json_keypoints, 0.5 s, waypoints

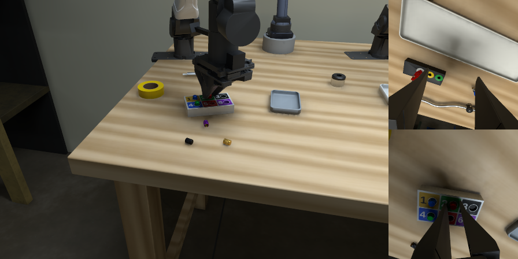R 386 -225 32, 0 0 -100, -56 83 0, 21. L 399 296 112, 7 -5 -100, 2 100 -5, 75. Camera 1003 -233 331, -84 -4 -54, -3 100 -1
{"right": {"points": [386.2, -224.6, 152.3, 397.1, -241.4, 32.2, 374.5, -207.7, 32.3]}, "left": {"points": [390.4, 301.5, 231.7, 399.3, 343.2, 109.9, 397.8, 248.3, 114.4]}}

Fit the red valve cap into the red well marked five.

{"right": {"points": [386.4, -224.7, 151.9, 393.3, -235.5, 31.9, 378.6, -213.6, 32.0]}}
